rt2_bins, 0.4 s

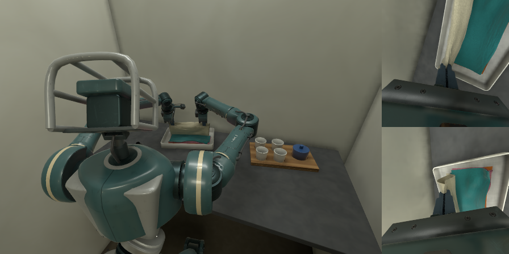R 633 -173 107, 41 0 -91, -91 -2 -41, 2. L 629 23 109, 43 1 -90, -90 0 -43, 2. Base. Camera -341 -263 635, 86 15 -49, 14 -99 -6

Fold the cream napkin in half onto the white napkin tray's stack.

0 111 128 116 127 125 128 251 111 128 115 128 127 128 251 128 128 128
